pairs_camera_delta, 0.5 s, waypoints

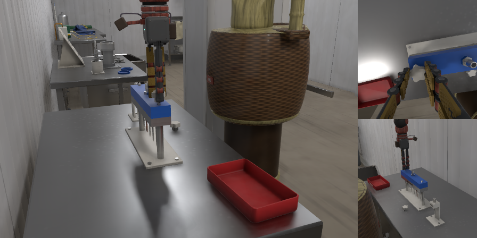R -51 -69 823, 2 95 32, -20 -31 93, 32. Camera 389, -2 -95 -32

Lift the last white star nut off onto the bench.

position x=+32 y=-38 z=+46 rotation rx=+0.9 ry=+31.4 rz=+11.2 grip=-10
